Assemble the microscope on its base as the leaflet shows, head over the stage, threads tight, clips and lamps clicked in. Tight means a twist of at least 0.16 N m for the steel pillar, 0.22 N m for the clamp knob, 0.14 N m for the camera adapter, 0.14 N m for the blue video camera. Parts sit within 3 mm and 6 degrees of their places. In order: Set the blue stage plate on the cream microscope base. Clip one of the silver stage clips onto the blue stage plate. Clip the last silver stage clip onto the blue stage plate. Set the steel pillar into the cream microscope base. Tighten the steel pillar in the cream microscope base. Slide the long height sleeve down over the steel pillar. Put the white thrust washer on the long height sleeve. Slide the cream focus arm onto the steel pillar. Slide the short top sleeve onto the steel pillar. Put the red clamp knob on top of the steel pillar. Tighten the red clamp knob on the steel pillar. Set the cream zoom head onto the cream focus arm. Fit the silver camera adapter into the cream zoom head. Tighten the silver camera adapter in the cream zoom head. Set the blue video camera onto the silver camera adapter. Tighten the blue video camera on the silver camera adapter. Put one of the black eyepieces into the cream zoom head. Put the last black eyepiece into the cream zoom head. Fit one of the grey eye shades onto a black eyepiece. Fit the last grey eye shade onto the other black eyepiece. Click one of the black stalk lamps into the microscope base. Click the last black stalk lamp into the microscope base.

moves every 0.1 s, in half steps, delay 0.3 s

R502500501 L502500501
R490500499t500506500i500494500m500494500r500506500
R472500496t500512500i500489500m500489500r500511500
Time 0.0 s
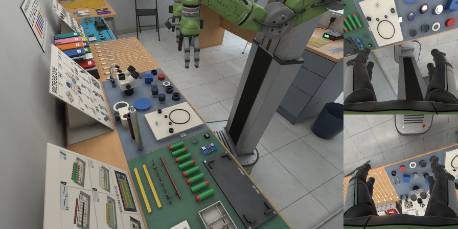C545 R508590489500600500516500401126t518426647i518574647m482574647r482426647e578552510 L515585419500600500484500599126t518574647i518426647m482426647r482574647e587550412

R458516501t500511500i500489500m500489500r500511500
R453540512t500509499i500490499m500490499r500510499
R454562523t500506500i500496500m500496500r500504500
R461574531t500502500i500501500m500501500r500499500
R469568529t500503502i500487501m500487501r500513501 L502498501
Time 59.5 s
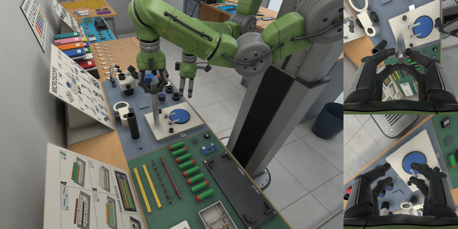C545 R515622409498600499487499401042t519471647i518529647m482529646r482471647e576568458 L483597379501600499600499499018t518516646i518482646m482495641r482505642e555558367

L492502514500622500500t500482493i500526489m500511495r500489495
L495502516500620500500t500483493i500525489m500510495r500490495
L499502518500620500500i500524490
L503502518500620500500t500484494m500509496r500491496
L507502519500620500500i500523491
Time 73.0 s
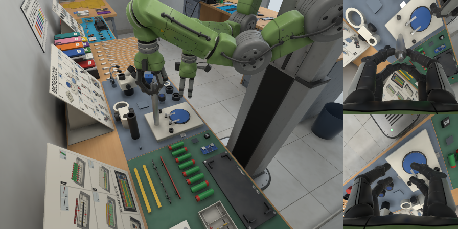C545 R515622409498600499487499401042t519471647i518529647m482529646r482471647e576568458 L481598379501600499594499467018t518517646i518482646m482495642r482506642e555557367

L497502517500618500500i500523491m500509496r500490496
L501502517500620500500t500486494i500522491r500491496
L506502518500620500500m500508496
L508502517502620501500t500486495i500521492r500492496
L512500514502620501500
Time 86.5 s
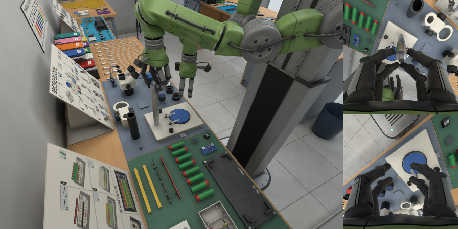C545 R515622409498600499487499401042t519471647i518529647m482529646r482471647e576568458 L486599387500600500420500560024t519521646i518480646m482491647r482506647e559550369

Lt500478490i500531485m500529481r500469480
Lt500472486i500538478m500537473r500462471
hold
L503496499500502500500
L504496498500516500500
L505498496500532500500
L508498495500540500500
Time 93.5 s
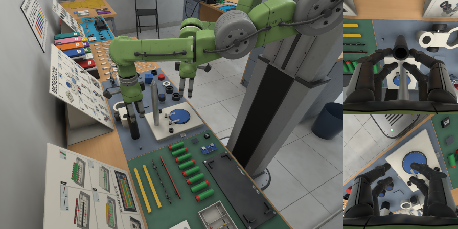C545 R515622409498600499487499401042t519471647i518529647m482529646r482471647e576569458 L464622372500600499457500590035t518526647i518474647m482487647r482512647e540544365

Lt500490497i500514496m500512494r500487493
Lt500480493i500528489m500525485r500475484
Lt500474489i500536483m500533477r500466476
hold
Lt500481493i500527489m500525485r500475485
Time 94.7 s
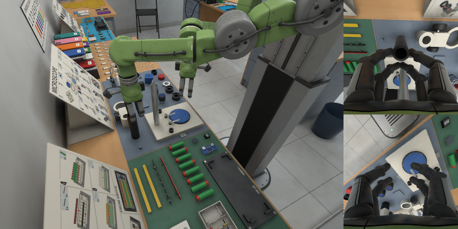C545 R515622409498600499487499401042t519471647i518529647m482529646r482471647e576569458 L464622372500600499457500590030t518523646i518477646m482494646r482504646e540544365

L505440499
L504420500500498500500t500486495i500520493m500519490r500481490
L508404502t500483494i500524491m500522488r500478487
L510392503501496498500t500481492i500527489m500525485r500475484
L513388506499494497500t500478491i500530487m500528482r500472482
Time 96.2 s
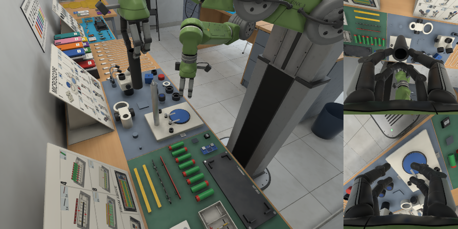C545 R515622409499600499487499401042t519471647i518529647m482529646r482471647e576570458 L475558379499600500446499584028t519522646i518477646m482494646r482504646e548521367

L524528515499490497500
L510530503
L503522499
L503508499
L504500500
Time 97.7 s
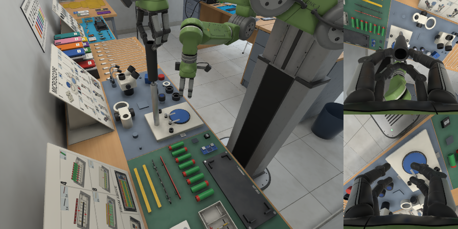C545 R515622409498600499487499401042t519471647i518529647m482529646r482471647e576570458 L486559386500600500436500576028t519522646i518477646m482494646r482504646e557521370

L504514498e503506499
L503510499e503504499
L503506499e502504501
hold
hold
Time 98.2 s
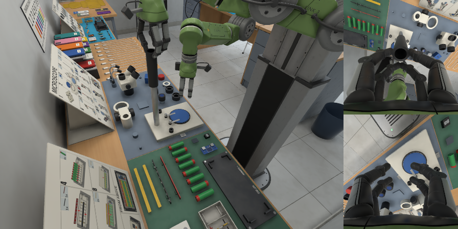C545 R515622409498600499487499401042t519471647i518529647m482529646r482471647e576570458 L486565386501600501435500576028t519522646i518477646m482494646r482504646e558525369

L503516499
L503536499
L503550499
L503554499
L503556499
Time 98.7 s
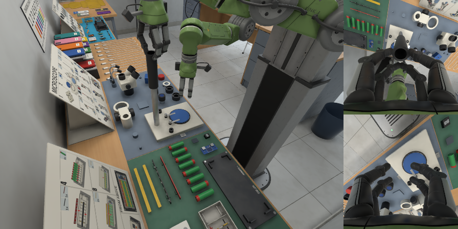C545 R515622409498600499487499401042t519471647i518529647m482529646r482471647e576570458 L486567386501600501435500576028t519522646i518477646m482494646r482504646e558526369

L503554499
L505554499
L504556500
L503556499
L503556499
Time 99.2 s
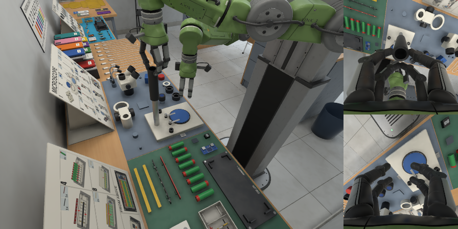C545 R515622409498600499487499401042t519471647i518529647m482529646r482471647e576570458 L486582386501600500436500576028t519522646i518477646m482494646r482504646e559536369

L503554499
L504556500
L504554500
L504554500
L503550499
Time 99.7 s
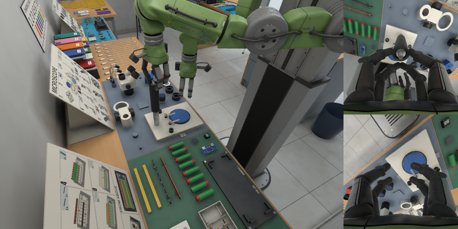C545 R515622409498600499487499401042t519471647i518529647m482529646r482471647e576570458 L486597386501600500436500576028t519522646i518477646m482494646r482504646e560544369

L504544498
L505530499
L504518500
L504508500
hold
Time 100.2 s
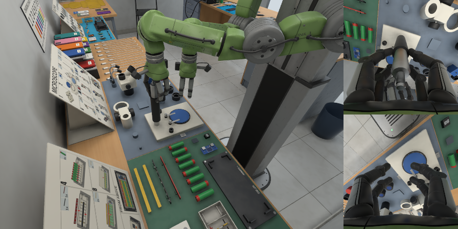C545 R515622409498600499487499401042t519471647i518529647m482529646r482471647e576570458 L486611386501600500436500576028t519522646i518477646m482494646r482504646e561550369

hold
Lt500488496i500519494m500517491r500482491
Lt500499500i500501500m500501500r500499500
Lt500501500i500499500m500499500r500501500
L503500499t500501500i500499500m500499500r500501500
Lt500501499i500499499m500499499r500501499
Lt500502499i500498499m500498499r500502499
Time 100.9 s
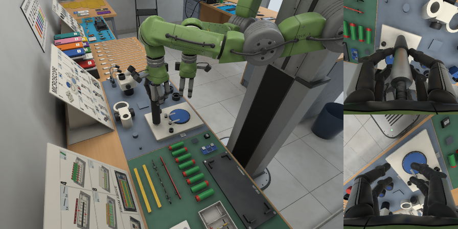C545 R515622409498600499487499401042t519471647i518529647m482529646r482471647e576570458 L486613386500600500436500576032t519524646i518476647m482493646r482505647e561551369

Lt500509500i500491500m500488500r500512500
Lt500508501i500492501m500481501r500519501
Lt500504501i500496501m500483501r500519501
Lt500499500i500501500m500489500r500513500
R496502507500506500500t500505500i500495500m500496500r500504500 L503486499t500497500i500503500
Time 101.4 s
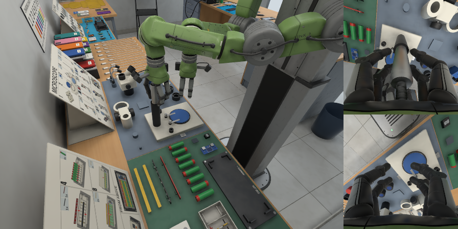C545 R515622409498600499487499401042t519471647i518529647m482529646r482471647e576570458 L486613386501600500436500576044t519530646i518470646m482485646r482513646e561551369

R486510519500514500500t500508499i500489498m500490498r500511498 L503464499t500497500
R475518537500524500500t500502500i500498500m500499500r500502500 L503438499
R466522547500532500500t500505499i500494499m500494499r500506499 L501416498
R463526557500536500500t500499500i500502501m500502501r500498501 L500406500t500496500i500505500m500505500r500494500
R462526566500536500500m500501501 L502404501t500490500i500511500m500511500r500489500
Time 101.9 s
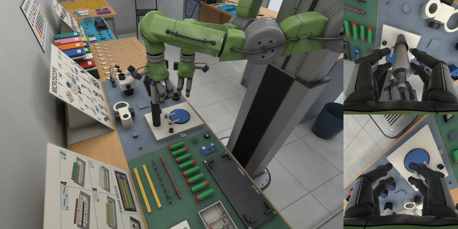C545 R513624412499600499480499402030t519477646i518523646m482523646r482478646e576571457 L486609386500600501436500576043t519530646i518470647m482471646r482529646e561550368

R466528575502536501500 L507416492498494499500t500489500i500512500m500512500r500488500
R467526581502536501500 L512436479498482499500t500489500i500512500m500512500r500489500
R469526586502536501500r500499500 L522460457499472497500t500497499i500506498m500505498r500495498
R469524589502538501500 L533478434501466498500t500489496i500517494m500516494r500483494
R474522589503538499500 L542494416500462500500t500497500i500502500m500502500r500498500
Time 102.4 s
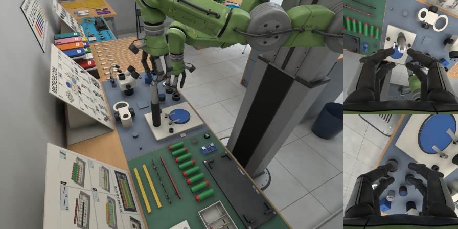C545 R503631429500600499450499414032t519476646i518524647m482524647r482476647e577572452 L487586385500600500433500574022t519519646i518481647m482481647r482518647e560541369

R475518590503536499500 L548504405498462499500t500494498i500509497m500509497r500492497
R476516589502536501500 L550512402499462497500t500503502i500495503m500495503r500506503
R477516584503536502500 L550518402499464497500t500498500i500503500m500503500r500497500
R480516567504534500500 L550522402498466499500t500492497i500511495m500511495r500488495
R485516547503530499500 L550524402498466499500t500502501i500496501m500496501r500503501
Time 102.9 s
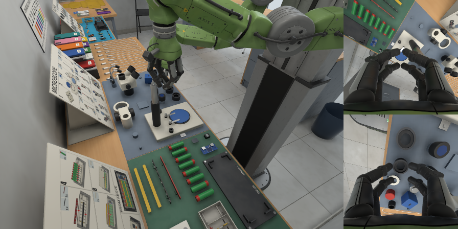C545 R495637453500600498424499435032t519476646i518524647m482524647r482476647e573574447 L496583365500600501413499549001t519510644i518493644m482493644r482507644e569541361

R493518526503520499500 L550526402498466499500m500493503
R498520511502510501500 L549528404498468499500e533512480
R502518501 L549528404498470499500m500497501
R503510499 L549528404498468499500r500502501
L549530404498468499500
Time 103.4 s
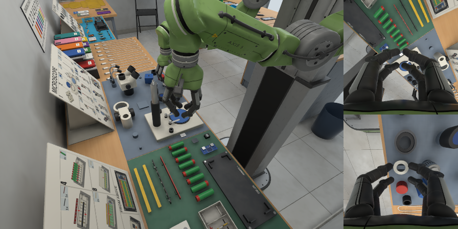C545 R491643466500600499410500457032t519476646i518524647m482524647r482476647e566575447 L509589340500600501402500520007t519512646i518489646m482488646r482511646e581547354

R500500500 L548530405498470499500
L548530405498470499500
L548530405498468499500
L546528409498470499500
L545526415498472499500
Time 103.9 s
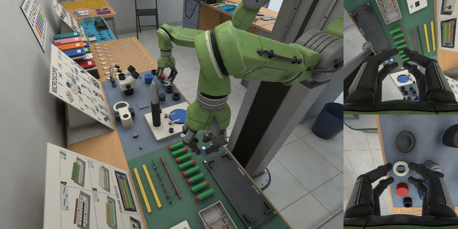C545 R491645466500600500410500457032t519476646i518524647m482524647r482476647e566576447 L521597315500600501400500492009t519513646i518487646m482487646r482513647e587550349

L539520428498476499500
L529514445497482501500
L517506468497488501500
L507500488
hold
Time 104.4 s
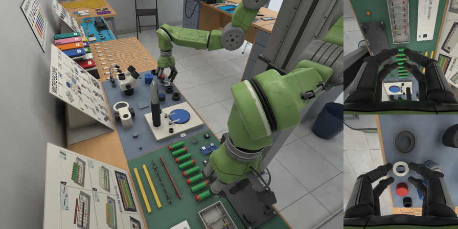C545 R491645466500600500410500457032t519476646i518524647m482524647r482476647e566576447 L532604292500600501406501467009t519513646i518487646m482487646r482513647e588554343

hold
hold
hold
hold
L501500503
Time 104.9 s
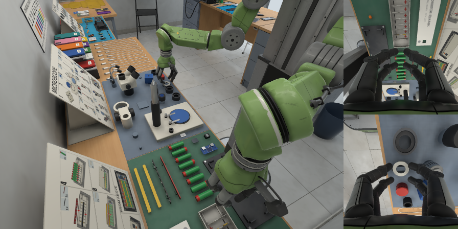C545 R491645466500600500410500457032t519476646i518524647m482524647r482476647e566576447 L533605290500600500407500464009t519513646i518487646m482487646r482513647e588554342

hold
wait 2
R502512501
R502524501
R502528501
R502522501
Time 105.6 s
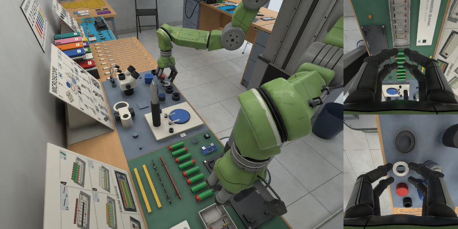C545 R491645466500600500410500457032t519476646i518524647m482524647r482476647e566576447 L533605290500600500407500464009t519513646i518487646m482487646r482513647e588554342

R502512501
R502504501500500500500
hold
Rt500502501i500497500m500497500r500503500
Rt500504500i500495500m500495500r500505500
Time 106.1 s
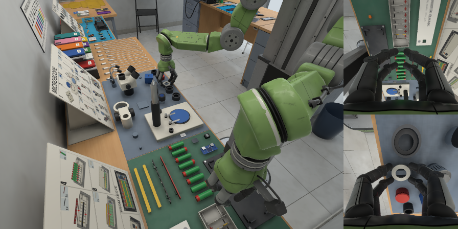C545 R491650466500600500410500457032t519476646i518524647m482524647r482476647e565576447 L533605290500600500407500464009t519513646i518487646m482487646r482513647e588554342

Rt500505500i500495500m500495500r500505500
Rt500505500i500495500m500495500r500502500
Rt500503499i500495498m500495498r500505498
Rt500508497i500488495m500488495r500513495
Rt500513495i500481492m500481492r500520492
